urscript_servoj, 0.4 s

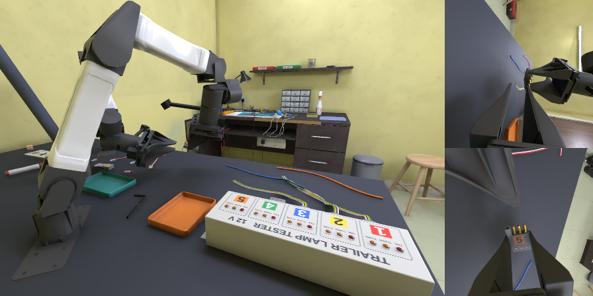R joints 22 27 82 69 70 42, 366 -81 93, -9 33 -94, 33 90 28, 32. L joints 77 23 128 -27 149 -79, 311 -50 85, 93 -24 -29, 19 -37 91, 25. Camera 254 -734 279, 31 91 -30, 95 -33 -2
servoj([0.3919, 0.4679, 1.4328, 1.1986, 1.2207, 0.7263]) # right
rq_move(146) # right
servoj([1.3492, 0.4077, 2.2270, -0.4764, 2.5925, -1.3762]) # left
rq_move(171) # left

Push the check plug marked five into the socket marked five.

rq_move(180) # right
servoj([1.3004, 0.4646, 2.0592, -0.3607, 2.5631, -1.3730]) # left
